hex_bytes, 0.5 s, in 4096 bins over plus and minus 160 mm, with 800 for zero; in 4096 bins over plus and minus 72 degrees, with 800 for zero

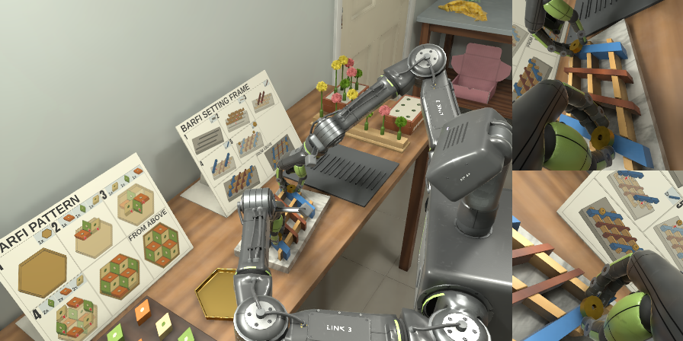R 46 864 1090, 1 100 0, -92 1 39, 19, tips 15 30 124, 25 64 126, 6 62 125, -10 42 56, -22 42 51. L -5 864 894, 0 100 0, -19 0 -98, 19, tips 16 -29 124, 24 -64 125, 6 -63 125, -10 -43 56, -22 -41 51. Base. Camera 932, -4 59 81, 100 7 0

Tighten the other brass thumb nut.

81D8007FD7F9802DA9F598008008008008008008027EF7FC7FF80E7F48008008007F87ED80E7FF80ADAEF35800800800800800800800800800800800800800800800800800800
